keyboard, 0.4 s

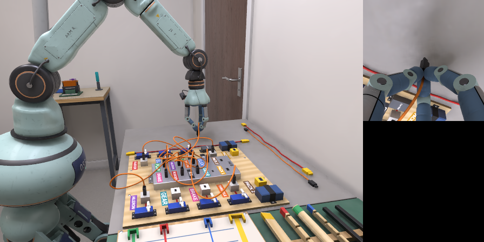R 54 313 867, 3 100 -7, 99 -2 13, 2, tips 0 -9 147, 8 5 147, -7 5 146. Base. Camera 367, -1 31 95, 100 4 0

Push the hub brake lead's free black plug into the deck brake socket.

> a2 r56 s30 i1 e5 x2
